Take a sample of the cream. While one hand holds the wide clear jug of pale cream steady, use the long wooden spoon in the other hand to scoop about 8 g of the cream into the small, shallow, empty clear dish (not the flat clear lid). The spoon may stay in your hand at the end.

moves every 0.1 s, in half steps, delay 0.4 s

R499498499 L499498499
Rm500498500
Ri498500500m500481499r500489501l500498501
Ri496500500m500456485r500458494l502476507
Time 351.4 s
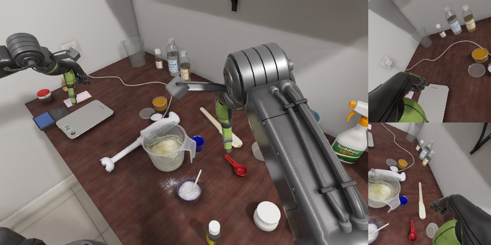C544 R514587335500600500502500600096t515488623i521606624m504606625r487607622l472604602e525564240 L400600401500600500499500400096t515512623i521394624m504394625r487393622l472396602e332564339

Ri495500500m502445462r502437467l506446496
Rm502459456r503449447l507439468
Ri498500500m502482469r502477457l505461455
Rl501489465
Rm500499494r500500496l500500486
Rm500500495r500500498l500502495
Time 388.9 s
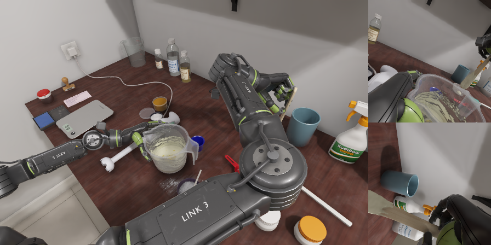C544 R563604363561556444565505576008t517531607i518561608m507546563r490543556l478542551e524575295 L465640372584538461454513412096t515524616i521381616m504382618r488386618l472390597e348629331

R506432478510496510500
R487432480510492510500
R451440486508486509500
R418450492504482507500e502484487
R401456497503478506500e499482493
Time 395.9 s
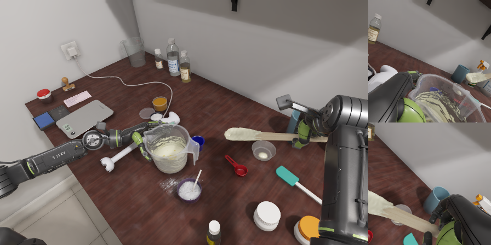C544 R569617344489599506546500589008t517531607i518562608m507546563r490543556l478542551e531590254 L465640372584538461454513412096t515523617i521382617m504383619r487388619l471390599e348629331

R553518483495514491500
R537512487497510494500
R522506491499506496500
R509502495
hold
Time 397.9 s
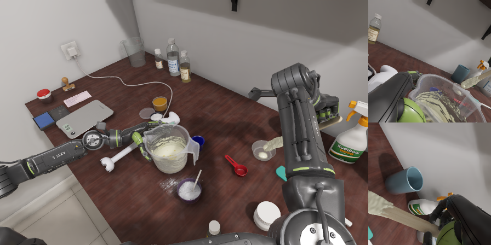C544 R577611350537586466564503577008t517531607i518562608m507546563r490543556l478542551e531584272 L465640372584538461454513412096t515523617i521382617m504383619r487388619l471390599e348629331

R459484533478500477500
R469488523484500482500
R480492513490500490500
R490494507496500496500
hold
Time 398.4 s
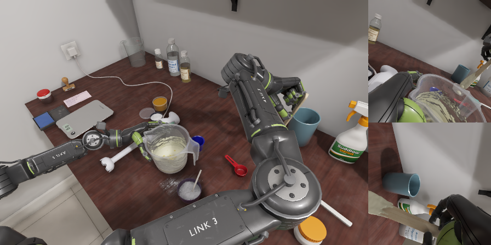C544 R565605361558561447565505576008t517531607i518562608m507546563r490543556l478542551e525579293 L465640372584538461454513412096t515523617i521382617m504383619r487388619l471390599e348629331

R497496497
hold
hold
hold
hold
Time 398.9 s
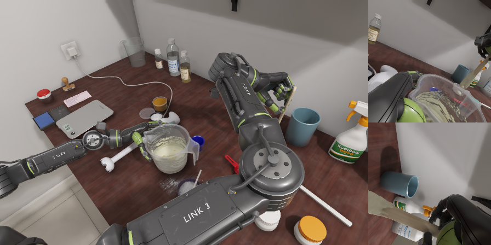C544 R562604363561556444565505576008t517531607i518562608m507546563r490543556l478542551e524578296 L465640372584538461454513412096t515523617i521382617m504383619r487388619l471390599e348629331

hold
hold
hold
hold
hold
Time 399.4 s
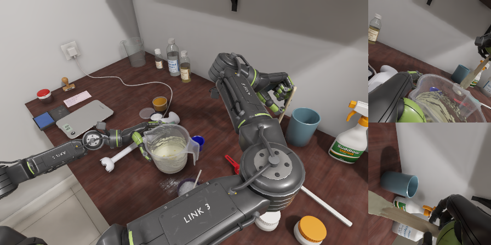C544 R562604363561556444565505576008t517531607i518562608m507546563r490543556l478542551e524578296 L465640372584538461454513412096t515523617i521382617m504383619r487388619l471390599e348629331

hold
hold
hold
hold
hold
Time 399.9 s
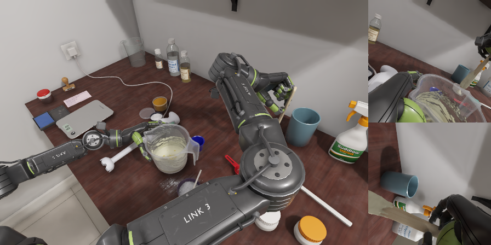C544 R562604363561556444565505576008t517531607i518562608m507546563r490543556l478542551e524578296 L465640372584538461454513412096t515523617i521382617m504383619r487388619l471390599e348629331

hold
hold
hold
hold
hold
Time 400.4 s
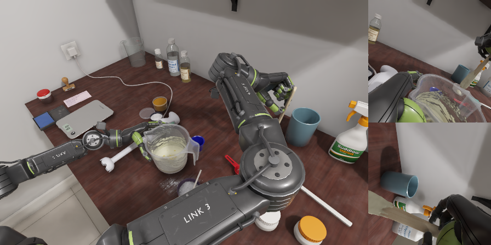C544 R562604363561556444565505576008t517531607i518562608m507546563r490543556l478542551e524578296 L465640372584538461454513412096t515523617i521382617m504383619r487388619l471390599e348629331

hold
hold
R507472490503500503500
R513448482507500507500
R506434478510498510500
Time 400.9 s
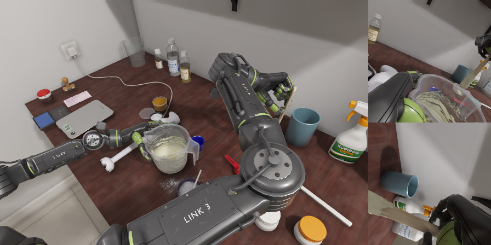C544 R562604363561556444565505576008t517531607i518562608m507546563r490543556l478542551e524578296 L465640372584538461454513412096t515523617i521382617m504383619r487388619l471390599e348629331

R491432478510494510500
R455440484508486509500
R423450490505482506500e503484483
R405456495503478506500
R398458496503478506500
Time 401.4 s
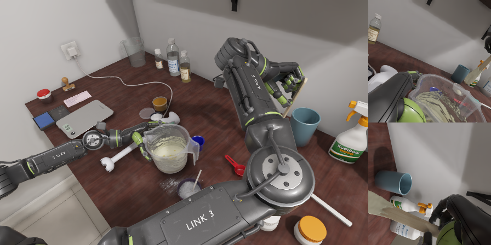C544 R564594360558562448564505577008t517531607i518562608m507546563r490543556l478542551e525576293 L465640372584538461454513412096t515523617i521382617m504383619r487388619l471390599e348629331

R397460498504476507500
R397462498504476507500
R395466499503476506500
R395474502501476504500e485478522
R392486505500474503500e485480522
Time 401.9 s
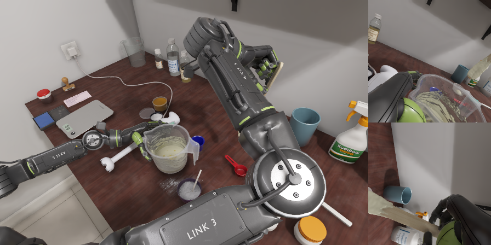C544 R540581360563569465545504589008t517531607i518562608m507546563r490543556l478542551e525572290 L465640372584537461454513412096t515523617i521382617m504383619r487388619l471390599e348629331

R392498505499472501500e484486526 Lt499499500i501502501
R396504506499472501500e482478522 Lt499495502i501504502m500501501
R405512507500474500500e484478518
R432532503500480497500e491492511 Lt499494502i500505502m500502501r500501500l500501501
R460554501500488497500e500514508 Lt500494502
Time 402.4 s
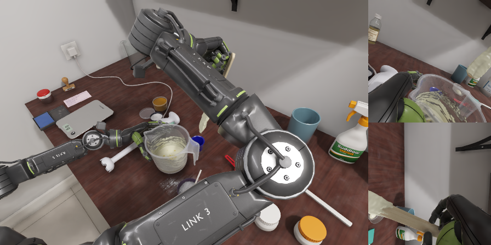C544 R511576362568571482521504598008t517531607i518562608m507546563r490543556l478542551e521567296 L465640372584537461454513412096t515523617i521382617m504383619r487388619l471390599e348629331

R482570501499494496500e505526506
R493580498497498494500e507532504 Li500505503
R493578498499500493500e505530506 Li500506503
R490568498500500494500e500522508
R490558498500500494500e500520508
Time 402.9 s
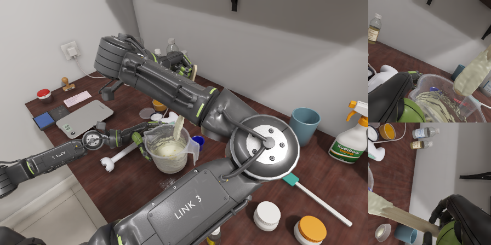C544 R496587365572569493506504600008t517531607i518562608m507546563r490543556l478542551e519567300 L465640372584538461454513412096t515521618i521382617m504385620r487389619l471391599e348629331

R493546498500500494500e497514508
R496538498
R496528498t499506495i501493497
R499520499500500506500
R500514497501500510500
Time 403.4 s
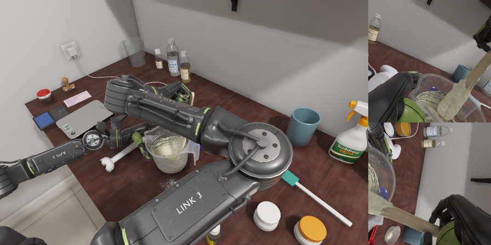C544 R494606365576564493506505600008t517531607i518562608m507546563r490543556l478542551e519573302 L465640372584538461454513412096t515520618i521382617m504385620r487389619l471391599e348629331

R503514497502500517500
R503514497502500523500
R506514497502500526500
R506514497503500527500
R506514497503500527500
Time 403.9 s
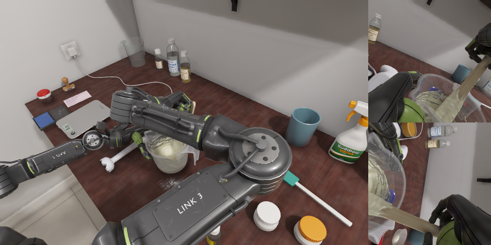C544 R495612365572570493505504600008t517531607i518562608m507546563r490543556l478542551e521576300 L465640372584538461454513412096t515520618i521382617m504385620r487389619l471391599e348629331

R507514496503500527500
R511506498502500528500
R519498496502500528500
R526488495503500530500
R531482495503498533500
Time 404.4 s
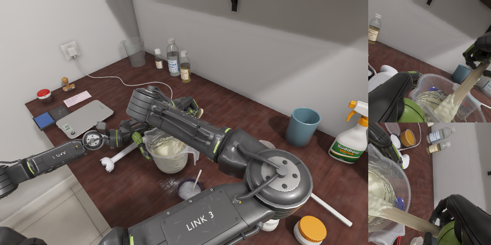C544 R496618364552585495505503600008t517531607i518562608m507546563r490543556l478542551e526580291 L465640372584538461454513412096t515520618i521382617m504385620r487389619l471391599e348629331

R536482494503498535500 Lt499497501
R538488494503500535500
R540490496503500535500
R540488496503500535500
R538480494503500535500
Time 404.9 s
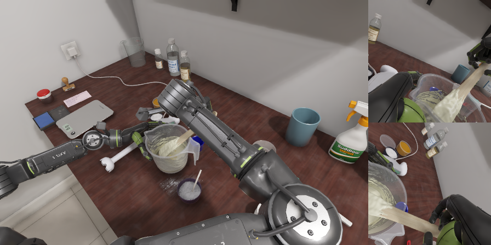C544 R503616364524597497504502600008t517531607i518562608m507546563r490543556l478542551e530583277 L465640372584538461454513412096t515520618i521382617m504385620r487389619l471391599e348629331

R536474494504500534500 Lt500498501
R528474495503500527500
R519482496502500517500
R506490497
Lt500498500i500505502
